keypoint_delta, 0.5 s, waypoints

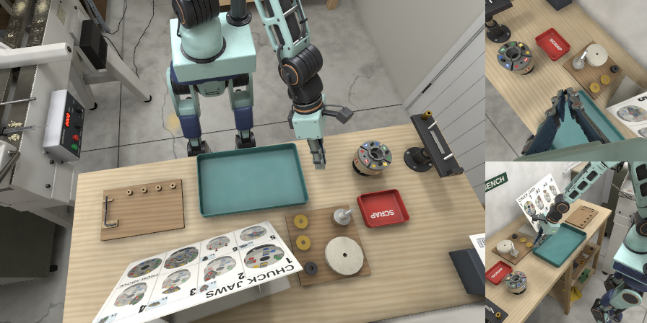R 196 650 291, 32 88 -35, -33 -25 -91, 8. Base. Camera 809, -2 91 41, 100 2 0

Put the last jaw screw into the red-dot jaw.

R654488504433522560454533571 B500500500
